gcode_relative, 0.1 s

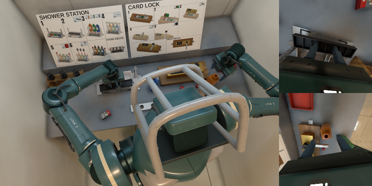R 225 -455 168, 0 -2 -100, -100 1 0, 70. L 455 51 76, 0 -1 -100, 27 96 -1, 48. Base. Camera 15 126 1089, 31 -16 -94, -46 -89 0

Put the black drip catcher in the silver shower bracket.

T2 G91 G1 X0.3 Y-2.2 Z-2.9 A0.1 B-0.1 C-0.8 S29.6
